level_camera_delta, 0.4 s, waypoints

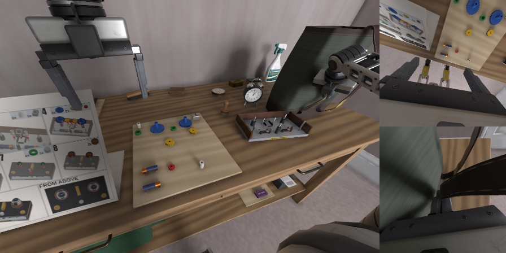R 580 246 529, 53 75 41, 61 0 -79, 2. L -152 117 244, 0 100 0, 91 0 41, 110. Base. Head -24 38. Camera 1175, 0 62 79, 100 0 0

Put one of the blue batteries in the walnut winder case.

R513487502500500499498 L499500500 B500500500 E502500
